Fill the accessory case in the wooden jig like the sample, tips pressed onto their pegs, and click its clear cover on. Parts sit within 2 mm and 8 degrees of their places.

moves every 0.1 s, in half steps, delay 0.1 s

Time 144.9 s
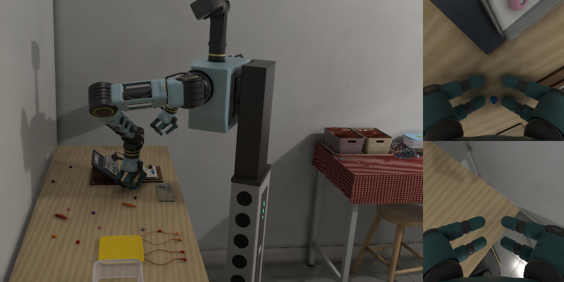C517 R449670839468591528566500575021t519481609i519518609m481518609r481482609e533588845 L431692719497600501547500588024t519520609i519480609m481480609r481520609e418593658

L502498498
L502496498
L502494498
L502496498
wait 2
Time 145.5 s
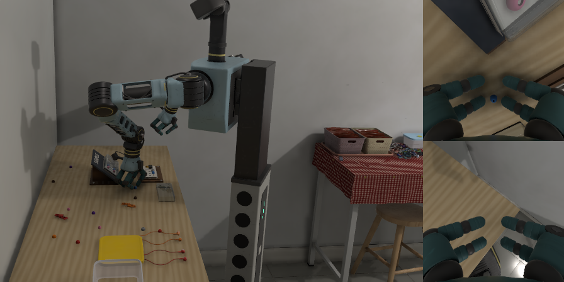C517 R449670839468591528566500575021t519481609i519518609m481518609r481482609e533588845 L432692719497600501547500588024t519520609i519480609m481480609r481520609e418592658

Lt500495500i500505500m500505500r500495500
hold
Lt500495500i500505500
Lt500495500i500505500m500505500r500495500
Lt500495500i500505500m500505500r500495500
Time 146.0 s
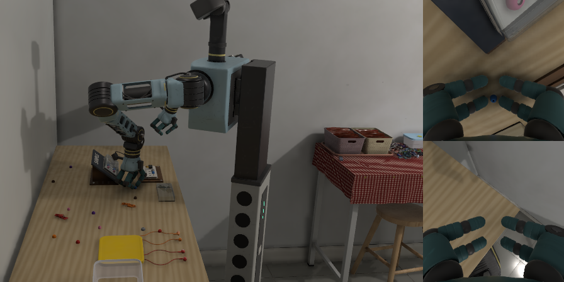C517 R449670839468591528566500575021t519481609i519518609m481518609r481482609e533588845 L432692719497600501547500588014t519515609i519485609m481485609r481515609e418592658

Lt500495500i500505500m500505500r500495500
Lt500495500i500505500m500505500r500495500
Lt500495500i500505500m500505500r500495500
Lt500495500i500505500m500505500r500495500
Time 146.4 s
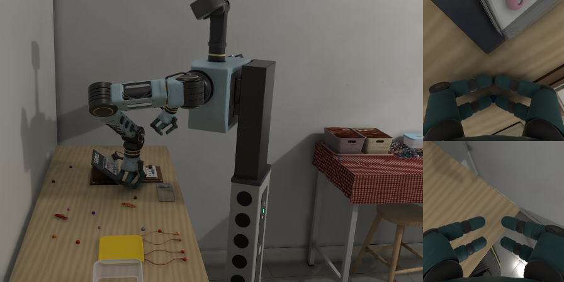C517 R449670839468591528566500575021t519481609i519518609m481518609r481482609e533588845 L432692719497600501547500588002t519509609i519491609m481490609r481510609e418592658

Lt500500499i500501499m500501499r500499499
Lt500500498i500502497m500503497r500497497
Lt500501499i500501498m500502498r500498498
Lt500499499i500502498m500502498r500498498
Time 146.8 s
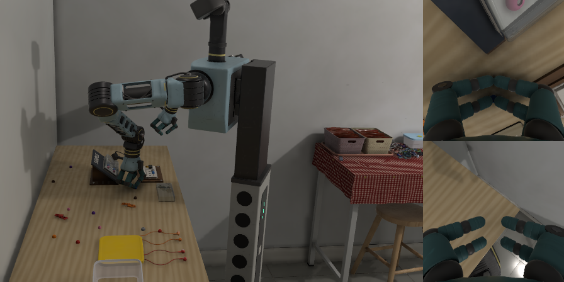C517 R449670839468591528566500575021t519481609i519518609m481518609r481482609e533588845 L432692719497600501547500588000t519507608i519493608m481491609r481509609e418592658

Lm500503498r500497498
hold
Lt500500501i500500499m500501499r500499499
Lt500500501
L500498498t500501500
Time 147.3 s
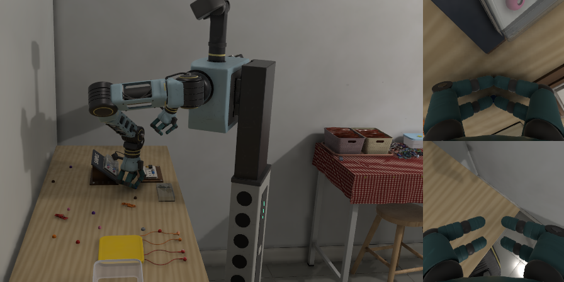C517 R449670839468591528566500575021t519481609i519518609m481518609r481482609e533588845 L432692719497600501547500588000t519507608i519493608m481491609r481509609e418592658

Lt500499499i500502499m500503498r500497498
L500496498
L502494498t500498499i500503499m500504498r500496498
L502492498
